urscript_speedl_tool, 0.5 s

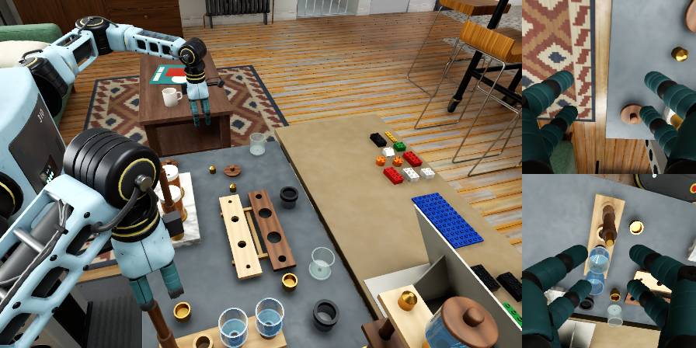R -144 429 242, -1 100 1, -49 -1 87, 35, tips 19 -26 131, 19 26 131, -19 26 131, -19 -25 131. L -196 581 944, 0 100 0, 30 0 -95, 61, tips 19 39 131, 19 -39 131, -19 -39 131, -19 39 131. Base. Camera 731, 1 67 75, 100 -2 0

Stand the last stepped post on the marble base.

speedl(in_tool([-0.002, 0.002, 0.034, 0.01, -0.01, -0.01]), a=5) # right
rq_move(175) # right
set_thumb([0.000, 0.000, 0.000]) # right
set_index([0.000, 0.000, 0.000]) # right
set_middle([0.000, 0.000, 0.000]) # right
set_ring([0.000, 0.000, 0.000]) # right
speedl(in_tool([0.000, 0.000, 0.000, 0.00, 0.00, 0.00]), a=5) # left
rq_move(115) # left
set_thumb([0.000, 0.000, 0.000]) # left
set_index([0.000, 0.000, 0.000]) # left
set_middle([0.000, 0.000, 0.000]) # left
set_ring([0.000, 0.000, 0.000]) # left
set_base([0.000, 0.000, 0.000])
